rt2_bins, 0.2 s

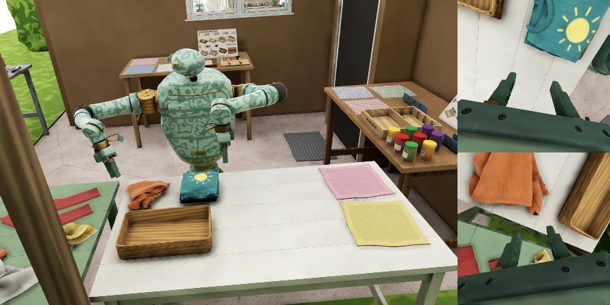R 502 -355 957, 29 30 -91, 67 61 42, 44. L 516 116 1015, 1 0 -100, -100 -9 -1, 60. Base. Camera 1803 89 1736, -88 3 -48, 6 100 -5

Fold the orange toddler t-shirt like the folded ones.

0 129 127 122 136 124 155 153 128 128 128 128 128 128 116 128 128 128
